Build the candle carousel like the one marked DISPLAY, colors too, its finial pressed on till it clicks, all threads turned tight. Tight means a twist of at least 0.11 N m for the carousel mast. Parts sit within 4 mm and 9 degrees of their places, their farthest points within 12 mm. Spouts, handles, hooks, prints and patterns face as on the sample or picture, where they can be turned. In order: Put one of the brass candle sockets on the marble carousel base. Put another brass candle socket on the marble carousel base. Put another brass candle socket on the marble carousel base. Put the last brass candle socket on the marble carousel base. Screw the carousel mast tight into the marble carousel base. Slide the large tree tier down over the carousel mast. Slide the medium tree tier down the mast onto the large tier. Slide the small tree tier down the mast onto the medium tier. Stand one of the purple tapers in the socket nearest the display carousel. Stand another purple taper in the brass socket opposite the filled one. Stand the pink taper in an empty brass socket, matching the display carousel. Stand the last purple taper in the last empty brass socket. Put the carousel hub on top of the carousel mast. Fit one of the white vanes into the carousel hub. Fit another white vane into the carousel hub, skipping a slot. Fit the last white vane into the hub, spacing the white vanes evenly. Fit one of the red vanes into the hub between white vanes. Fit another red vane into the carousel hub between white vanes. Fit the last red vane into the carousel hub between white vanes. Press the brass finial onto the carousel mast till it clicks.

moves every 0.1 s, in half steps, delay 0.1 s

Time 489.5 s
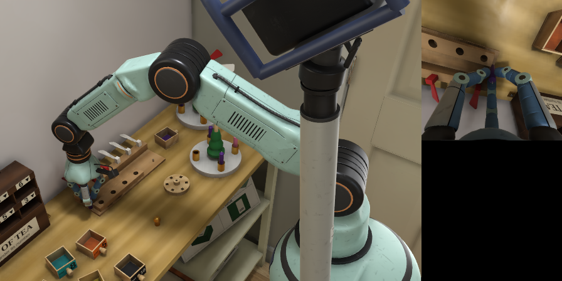C542 R420751471499600500425500434010t500488647i512507647m488507647e487636449

Rt500523486i473484479m528484478
Ri474485480
R500490500t500521487
R500476500
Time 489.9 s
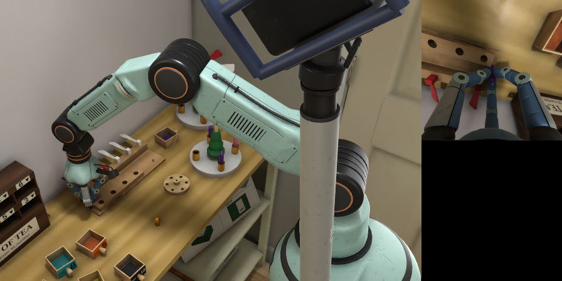C542 R420751471499600500425500434007t500490646i510506645m490506646e487636449

R504462502
R509450504499502498500
R529452518499512498500
R556464537500524500500
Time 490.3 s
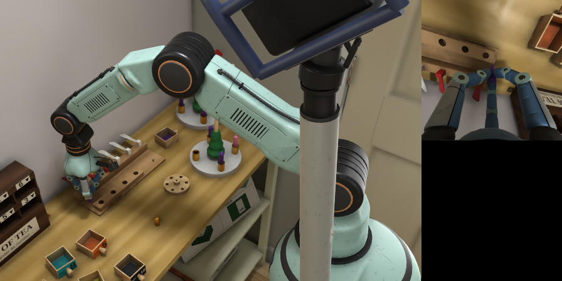C542 R421743472500600500425500434007t500490646i510506645m490506646e489632448

R577478551500536500500
R586490555500544500500
R589498555500548500500
R587500556499546498500
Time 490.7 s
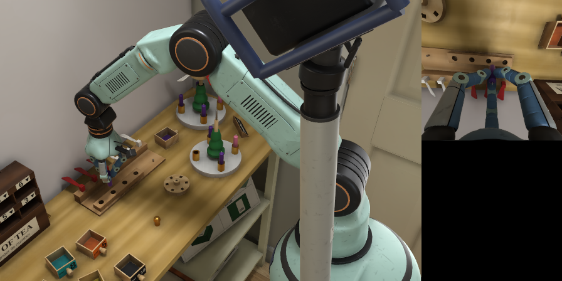C542 R436738482499600500410499456007t500490646i510506645m490506646e499622453

R590500557501544497500
R590500557501544497500
R589500555500546500500
R587500556500548500500
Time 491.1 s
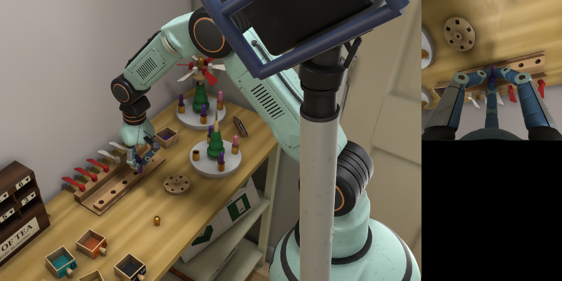C542 R456738494500600500401500489007t500490646i510506645m490506646e508615458

R588500558501546497500
R588500558501540497500
R587500556502538499500
R585500553500538500500
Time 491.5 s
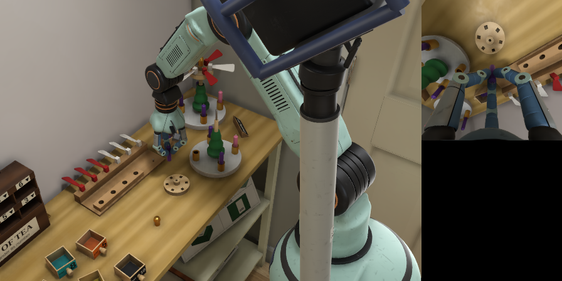C542 R475738507500600500403500523007t500490646i510506645m490506646e517612464

R571500545499532498500
R550500531501522497500
R529500518502514499500i474486480
hold
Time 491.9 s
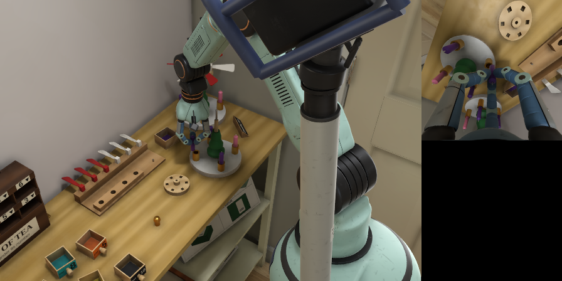C542 R491738517500600500411500545007t500490646i510506645m490506646e524611468

R501500502
hold
hold
hold
hold
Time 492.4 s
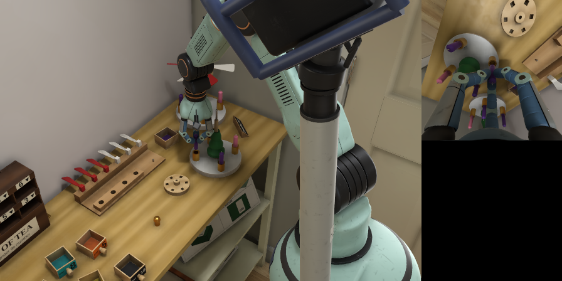C542 R492738518500600500412500547007t500490646i510506645m490506646e525611469

hold
R500508500
R500518500
R500520500
R500518500
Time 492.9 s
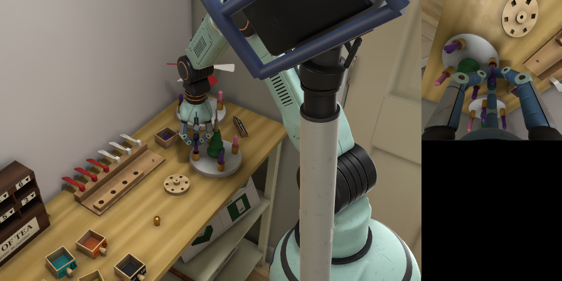C542 R492740518500600500412500547007t500490646i510506645m490506646e524612469

R500516500
R499516498
R499516498
R500516500
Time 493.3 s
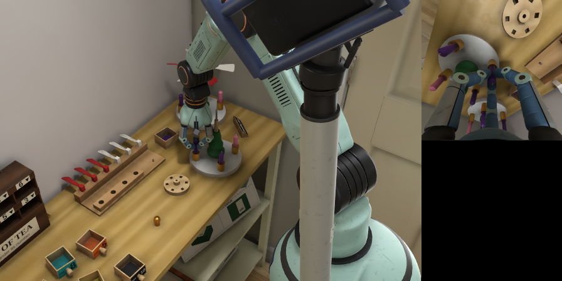C542 R492744518500600500412500547006t500490646i510506645m490506646e523614471

R500516500
R500514500
R500512500
hold
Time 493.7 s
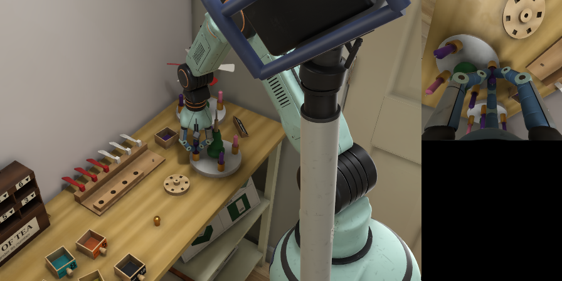C542 R492746518500600501412499547006t500490645i510506645m490506645e522615472

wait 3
R500506500t500511494i486493492m515492491
R500500500t500499500i499500500m501500500
Rt500498500i502501500m498501500
Rt500496500i503502500m497502500
Rt500496500i503502500m497502500
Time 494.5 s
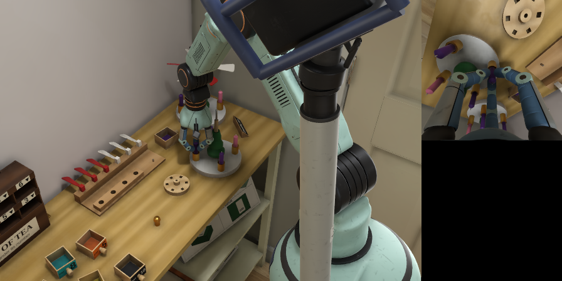C542 R492745518500600500412500547010t500488646i512507646m488507646e522615472

Rt500497500
R500496500t500497500
R500484500t500497500i501501500m498501500
R500466500t500494501i505502501m495503501
